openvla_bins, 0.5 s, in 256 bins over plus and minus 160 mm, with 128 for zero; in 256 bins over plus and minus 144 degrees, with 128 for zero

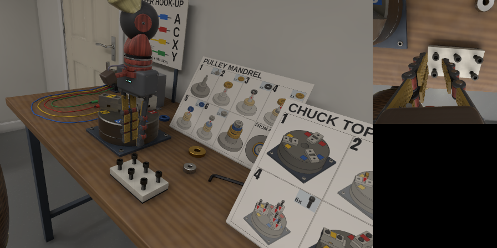R -133 32 641, -12 91 41, 79 33 -51, 26. Camera 408, 11 -91 -41

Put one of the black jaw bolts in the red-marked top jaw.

127 133 129 128 128 128 50
